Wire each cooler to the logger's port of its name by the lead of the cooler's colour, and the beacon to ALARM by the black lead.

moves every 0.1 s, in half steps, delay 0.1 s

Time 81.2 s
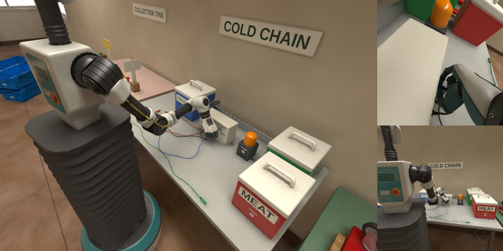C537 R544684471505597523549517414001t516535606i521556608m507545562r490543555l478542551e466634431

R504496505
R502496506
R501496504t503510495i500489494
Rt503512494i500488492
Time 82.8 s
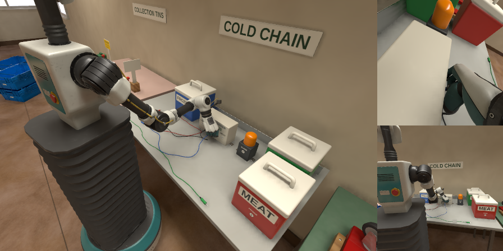C537 R545684473505597522546517413000t514535606i519556608m507545562r490543555l478542551e468631434

R514496515
R514494515
R514494515
hold
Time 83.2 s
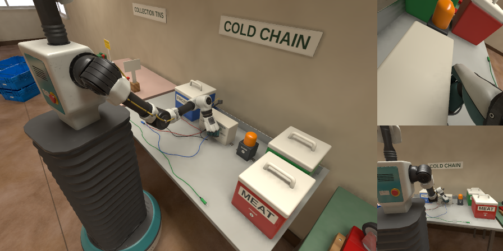C537 R546684474505598521544517412000t513536605i518556608m507545562r490543555l478542551e470629436

R513494513
hold
hold
hold
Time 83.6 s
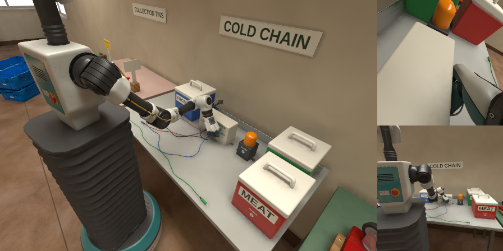C537 R547684474505598521544517412000t512536605i518556608m507545562r490543555l478542551e470629436

hold
R500494503
R495494497
R493496495
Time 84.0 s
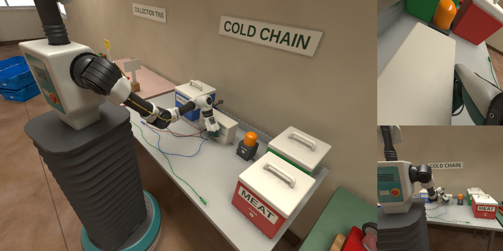C537 R547684474505597522545517412000t513536606i518556608m507545562r490543555l478542551e470629436

R492496496
R492496496
hold
hold
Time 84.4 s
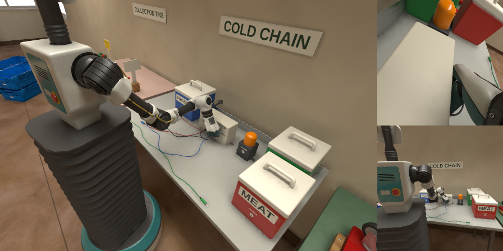C537 R547684474505597522545517412000t514536606i519556608m507545562r490543555l478542551e469630435

R496496498t503511494i502489493
R498496501t499500500i500499500
Rt500498500i499502500
R497496500t500496501i498504500
R492492496t501489500i498511499m500499503r500499502l500499501
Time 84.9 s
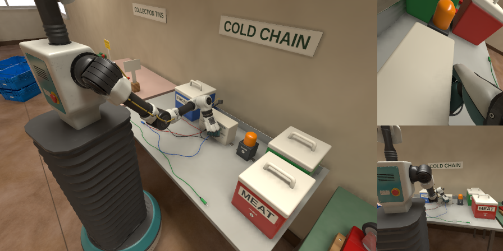C537 R547684474505597522545517412002t513534606i519558609m507545562r490543555l478542551e469630435

R486484488t502489500i498512499m500499506r500498506l501497503
R477474480t503495500i499508499m500500507r500499504l500499504
R469468473t503501500i500502500m500500506r500497504l500499503
R465468472i500499500m500500506r500499505l501499506
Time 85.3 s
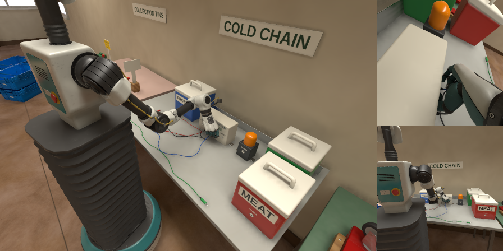C537 R544681471505597522545517412017t516524607i517569608m507544568r490542560l478540554e468632432

R466472473
R474482480i500499500m500500503
R483488488r500500502
R491492495
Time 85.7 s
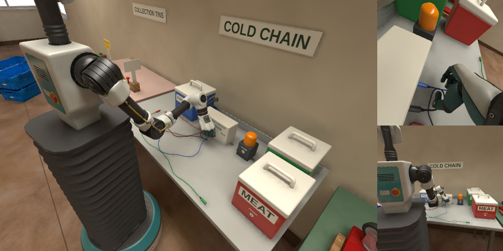C537 R538676466505597522545517412014t517526606i517568608m507544574r490540565l479539559e463637427

hold
hold
hold
R502500503505494491500
R508506507510490484500
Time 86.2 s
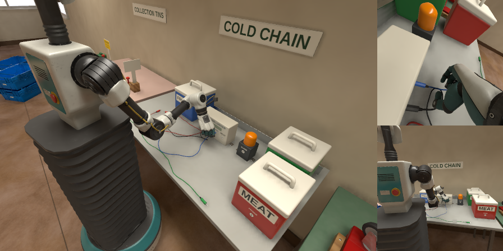C537 R537676466505597522545517412014t517527606i517568608m507544574r490540566l479539559e463637426

R511508507512488483500
R511508507512488483500
R511506507510490484500
R508506507509492485500
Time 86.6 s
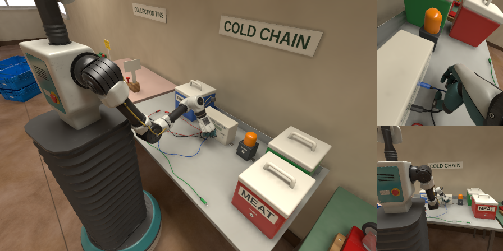C537 R540678468514594530554518418014t517527606i517568608m507544574r490540566l479539559e460640422

R507504505507492487500
R505506506507492489500
R509512511505496493500
R511520514
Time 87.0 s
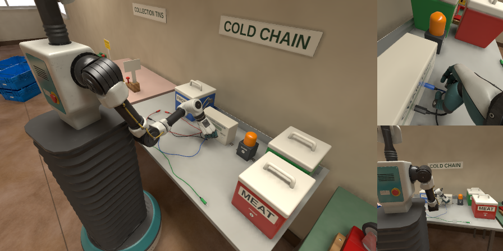C537 R543679469521591536560517422014t517527606i517568608m507544574r490540566l479539559e457642418

R508520514
R503516510
R499506506
R498500501
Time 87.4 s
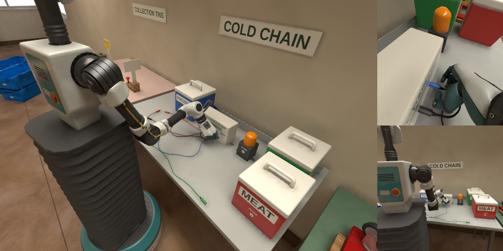C537 R545684472522590537561517422014t517527606i517568608m507544574r490540566l479539559e458641420

hold
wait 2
R499494498t500504500i500495500
R499494498502498499500
Rt500504500i500495500
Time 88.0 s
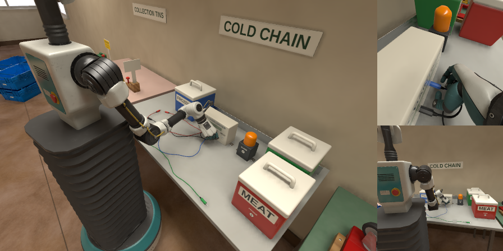C537 R545684472522590537561517422013t517527607i517567608m507544574r490540566l479539559e458641421

Ri500495500
Rt500502500i500495500
Rt500502500i500495500
Rt501503500i501495500
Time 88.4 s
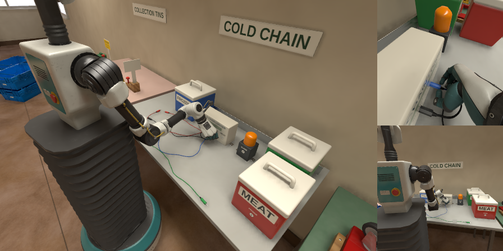C537 R545684472522590538561518423006t517531607i518560608m507544574r490540566l479539559e458641420

Rt501503500i501495500
Rt501502498i501496498
Rt501510494i502490493m500500498r500500498l500501498
R500496503500502500500t502518489i504483487m500500497r500500497l500500497
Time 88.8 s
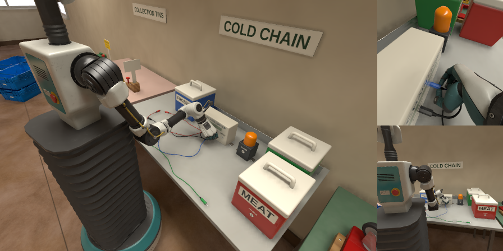C537 R545684472522590538561518423002t518533607i519557609m507544574r490540566l479539559e458641420

R501496507498510501500t502520488i504482487m500500497
R503494510498516501500t502520488i504481487m500500497r500500497l501500497
R505494513498516501500t503520489m500500497r500500497
R510494515498512501500m500500497l501501498
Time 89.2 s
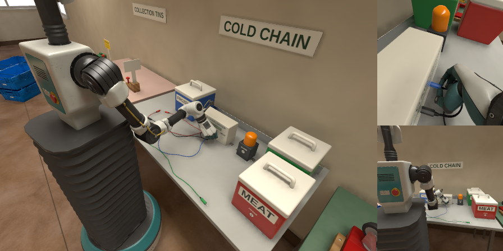C537 R545684472523591536556517419000t516535605i519556608m507544570r490540563l479539556e459640423

R514496517500508500500m500500497r500500497l500500498
R518496519
R518494519t506519488m500500497r500501497l500500498
R518494519
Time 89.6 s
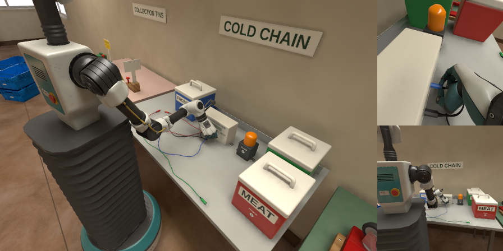C537 R546684473525591533550517415000t513536605i519556608m507544567r490540559l479539553e460638426

R518494519m500500497l500501499
hold
Rm500501498r499501499l500501499
hold
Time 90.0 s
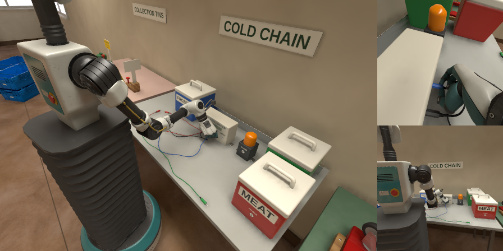C537 R546685473525591533550517415000t512536604i519557608m507544563r490541557l479540552e461637427

hold
R511494517t508518490r500501499l500501499
R508494517
R510496515
R511498514
R513496513
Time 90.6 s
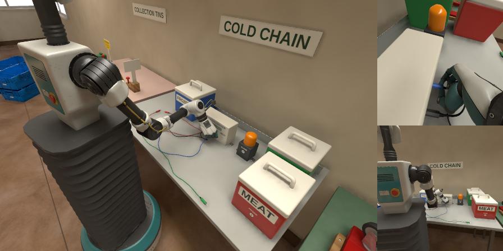C537 R546685473525591533550517415000t512536604i519557608m507545563r490542556l478542551e461638427

R514494512500498500500
R514492515
R512492516
hold
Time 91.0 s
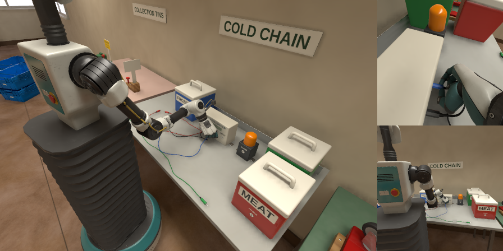C537 R546684473524591533550517415000t512536604i519556608m507545563r490542556l478542551e461638427

R512494516
hold
hold
R506494508t504510495i502489494
R500496500t500499500i500499500
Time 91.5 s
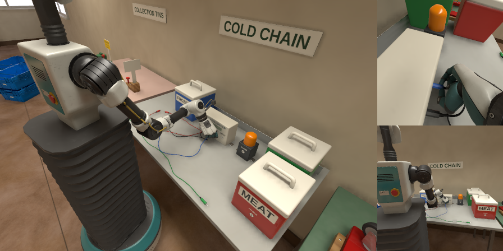C537 R546684473524591533550517415000t512536605i519556608m507545563r490542556l478542551e461637427

R497496500t500498500i500502500
R497496500t500496500i500504500
R492492496t501490500i499510499m500499503r500499502l500499501
R484484490t504489501i499511499m500499507r500497503l501498505
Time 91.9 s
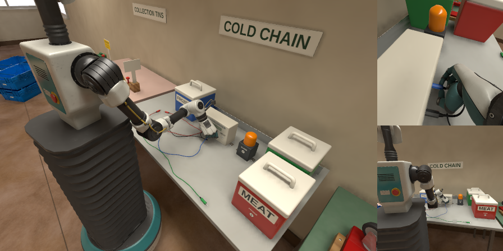C537 R546684473525591534551517416004t511533605i518560608m507545563r490542556l478542551e460638425

R475474481t504495502i499507500m500498507r500499506l500499504
R470468475t504500501i500502500m499499507r500499504l501498504
R465470472i500499500m499500505r500500503l500499504
R465474472i500499500r500500502l501499504
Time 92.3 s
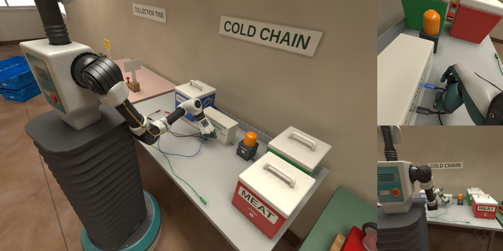C537 R541679469525591533551517416015t516526606i517568608m506543571r490540561l478539556e457641421

R473480478t501500500r500500502
R483486488m500500501r500500502
Rr500500502l500500501
R497496500r500500502
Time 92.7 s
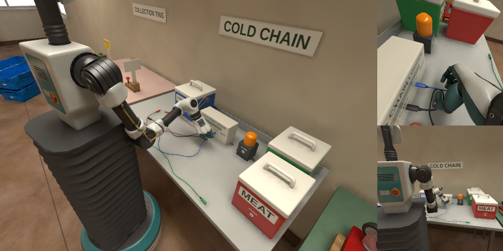C537 R536676465525591534551517416014t517526606i517568608m506543574r490540564l479539559e453643417

hold
Rr500500501
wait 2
R485490494500484503500
R471482489498466507500
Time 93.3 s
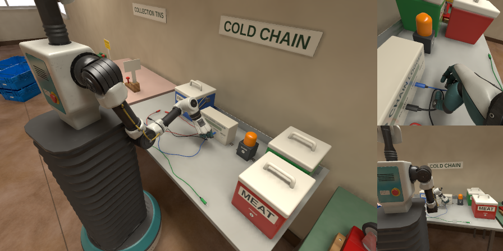C537 R536676465524591534552517416014t517526606i517568608m506543574r490540566l478539559e453643417

R462478484497452512500
R460476485500446516500
R460474488500444516500
R459476494500446516500
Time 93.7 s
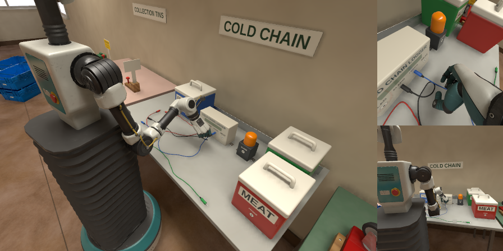C537 R528672462503593538576523439014t517526606i517568608m506543574r490540566l478539559e451645407

R466480496498450514500
R476486499499458511500
R484492500498476507500
R493494501500492503500
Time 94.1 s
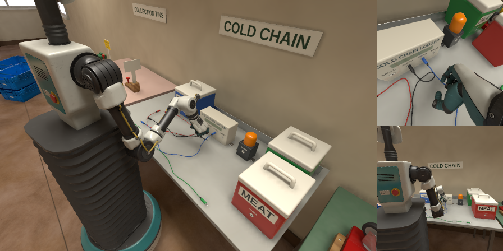C537 R521669461482592534589530466014t517526606i517568608m506543574r490540566l478539559e454645398

hold
hold
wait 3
R500500503
hold
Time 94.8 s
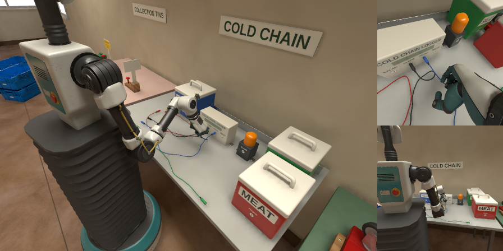C537 R521669461481592534590530467014t517526606i517568608m506543574r490540566l479539559e455644397

R498498501
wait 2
B500503505
B501513518
B502527535
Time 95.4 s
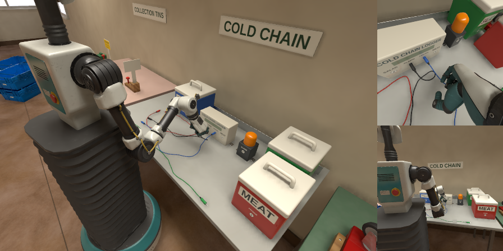C537 R521669462481592534590530468014t517526606i517568608m506543574r490540566l478539559e455644398

B503538551
B503545560
B503546561
B503541555
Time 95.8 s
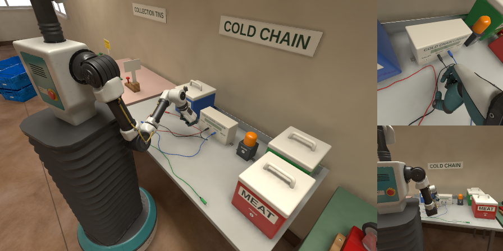C537 R502669488477592531593530480014t517526606i517568608m506543574r490540566l478539559e445645416

B503531542
B502518525
hold
hold
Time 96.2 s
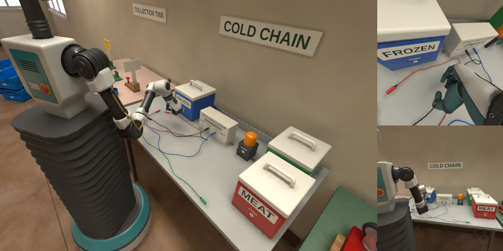C537 R482669511474592527595530492014t517526606i517568608m506543574r490540566l479539559e436644431

hold
hold
hold
hold
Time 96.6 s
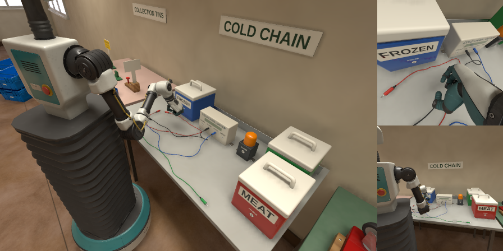C537 R484669509473592528595530492014t517526606i517568608m506543574r490540566l479539559e437644430

hold
hold
hold
hold
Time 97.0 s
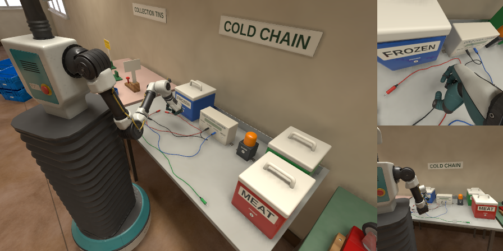C537 R483669510473592528595530492014t517526606i517568608m506543574r490540566l479539559e436644431

R493506513501484502500
R485514530500468503500
R482522539501456504500
R482524545502450503500
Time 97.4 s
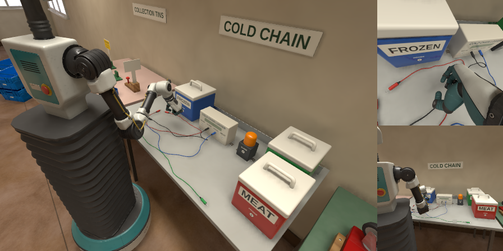C537 R482671512469592525595531503014t517526606i517568608m506543574r490540566l479539559e436644432

R482524545507448502500
R480522546508448501500
R482520545510450500500
R482518545512450499500
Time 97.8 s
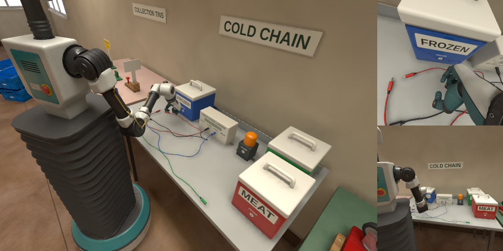C537 R478676522460590514586532539014t517526606i517568608m506543574r490540566l479539559e438644436

R482516545515450496500
R482516545518450494500
R485514545521452491500
R487512545523454490500
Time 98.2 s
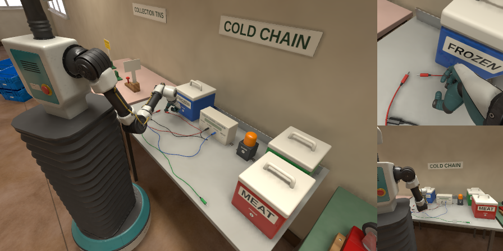C537 R474681531458590508566525570014t517526606i517568608m506543574r490540566l479539559e439643441

R489510544523458490500
R490508539521466488500
R492504532520474490500
R494502525517480492500
